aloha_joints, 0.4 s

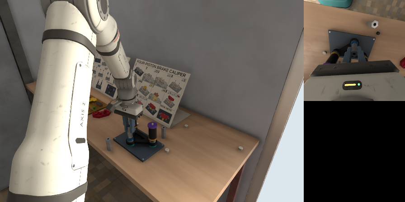R joints -32 30 108 0 42 23, 491 271 91, 0 0 -100, -16 99 0, 18. Torso joints 519. Base. Camera 46 -217 571, 68 56 -47, 63 -78 -1
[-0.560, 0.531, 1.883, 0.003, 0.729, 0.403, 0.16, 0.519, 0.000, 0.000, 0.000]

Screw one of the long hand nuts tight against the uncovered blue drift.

[-0.558, 0.531, 1.883, 0.003, 0.728, 1.348, 0.00, 0.519, 0.000, 0.000, 0.001]
